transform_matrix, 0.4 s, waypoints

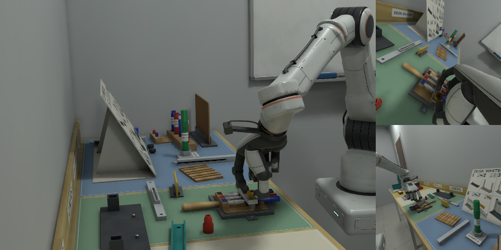R 464 290 44, 0 1 -100, 12 -99 -1, 14, tips 17 41 154, 34 89 156, 9 63 98, -14 59 88, -30 57 80. Base. Camera 682 1458 483, -5 -98 -21, -100 6 -3
matrix: 0.993 0.120 -0.002 0.464 0.120 -0.993 0.009 0.290 -0.001 -0.009 -1.000 0.044; gripper: 0.014; thumb: 0.017 0.041 0.154; index: 0.034 0.089 0.156; middle: 0.009 0.063 0.098; ring: -0.014 0.059 0.088; little: -0.030 0.057 0.080
base: 0.000 0.000 0.000

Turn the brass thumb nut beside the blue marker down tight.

gripper: 0.001; thumb: 0.013 0.054 0.153; index: 0.036 0.076 0.154; little: -0.031 0.057 0.080
